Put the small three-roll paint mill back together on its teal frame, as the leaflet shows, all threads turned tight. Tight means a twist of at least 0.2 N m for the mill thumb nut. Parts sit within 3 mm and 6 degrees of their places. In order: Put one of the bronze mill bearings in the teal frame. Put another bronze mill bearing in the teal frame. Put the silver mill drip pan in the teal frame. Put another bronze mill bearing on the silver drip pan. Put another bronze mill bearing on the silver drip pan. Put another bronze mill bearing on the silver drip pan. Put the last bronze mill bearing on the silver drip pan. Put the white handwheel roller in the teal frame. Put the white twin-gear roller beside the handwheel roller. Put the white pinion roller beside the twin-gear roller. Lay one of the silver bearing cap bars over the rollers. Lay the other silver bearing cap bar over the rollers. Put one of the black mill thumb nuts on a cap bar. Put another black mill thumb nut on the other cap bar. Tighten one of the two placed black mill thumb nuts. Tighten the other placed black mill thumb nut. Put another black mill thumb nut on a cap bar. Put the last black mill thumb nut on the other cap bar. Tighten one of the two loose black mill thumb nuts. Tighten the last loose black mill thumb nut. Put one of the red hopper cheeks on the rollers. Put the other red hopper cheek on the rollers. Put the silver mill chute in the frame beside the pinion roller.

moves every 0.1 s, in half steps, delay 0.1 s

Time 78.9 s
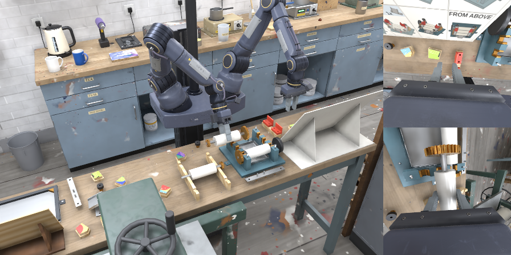C534 R533708530520584450532446422043e465601553 L610703578500600500407500462024e589593633

R607494526464498485500
R599502525471500488500
R578514521481500491500
R549520513
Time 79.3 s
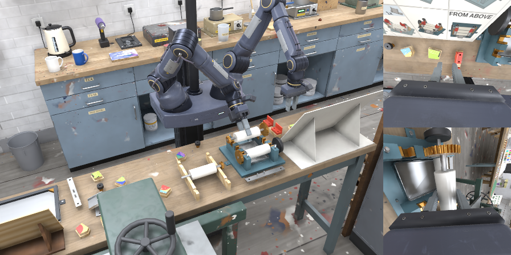C534 R555709535528569433526428436043e489608554 L610703578500600500407500462024e589593633

R521514505
hold
hold
hold
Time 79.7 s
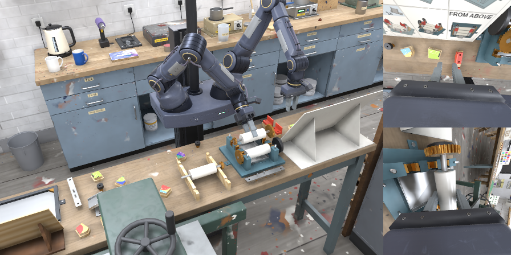C534 R559712536528568432526426437043e497613554 L610703578500600500407500462024e589593633

R496494501498500498500
hold
hold
hold
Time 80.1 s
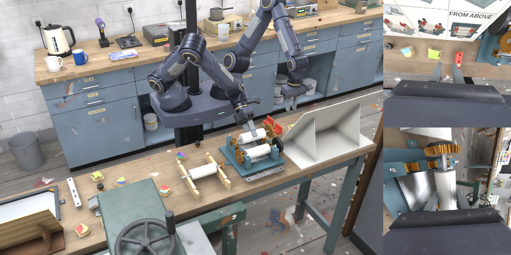C534 R559712536529567432525426438043e497613554 L610703578500600500407500462024e589593633

R498506502
R498518500
R496526499
R496526501498500498500
R496524501
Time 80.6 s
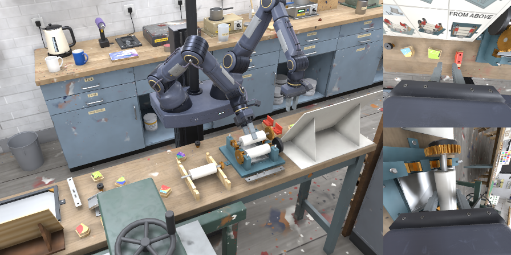C534 R559716536529567432525426438043e499616553 L610703578500600500407500462024e589593633

R497524504
R498524502
R497524504
R496516501
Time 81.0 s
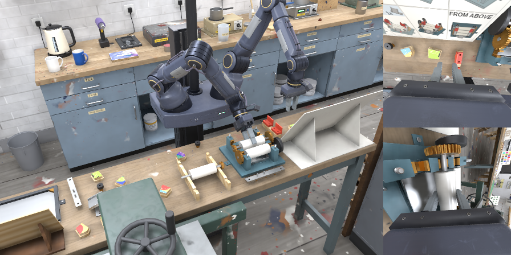C534 R559723536529567431525425438043e503620552 L610703578500600500407500462024e589593633

R498508502
R498500502
hold
hold
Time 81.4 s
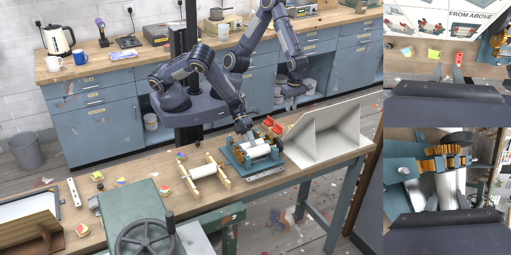C534 R559726535529566431525425438043e504622551 L610703578500600500407500462024e589593633

R498500502500500500510
R498500502500500500507
hold
hold
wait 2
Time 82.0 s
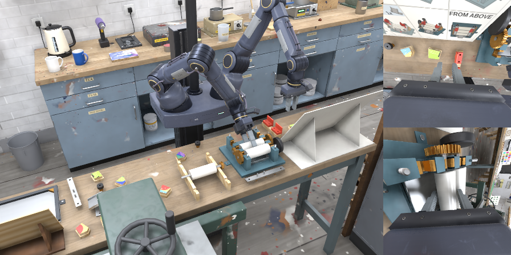C534 R559726536529566431525425439050e505623551 L610703578500600500407500462024e589593633

hold
hold
hold
R491482519
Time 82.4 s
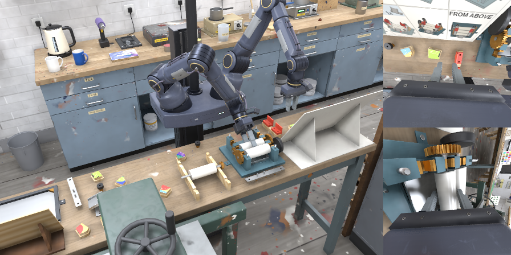C534 R559726536529566431525425438050e505623551 L610703578500600500407500462024e589593633

R482464538502500500509
R472444553504500501500
R461436557510500503500
R447432547517500507500
